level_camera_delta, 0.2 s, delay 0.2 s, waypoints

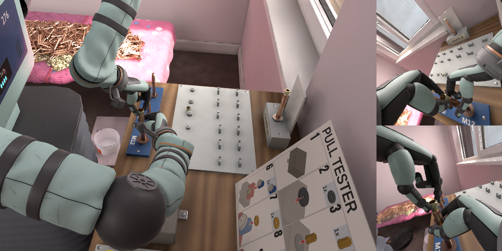R -111 588 567, -80 45 40, 45 0 89, 3, tips 13 28 105, 13 51 105, 5 37 62. L -102 538 564, 0 100 0, -71 0 -71, 4, tips 13 -28 104, 13 -51 105, 6 -38 52. Base. Camera 668, 3 72 69, 100 -4 0

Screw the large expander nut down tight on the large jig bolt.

R500500501500500500501t500499500i500501500m500500500 L499499499500536500496t501490497i502511496m500501501 B500500500
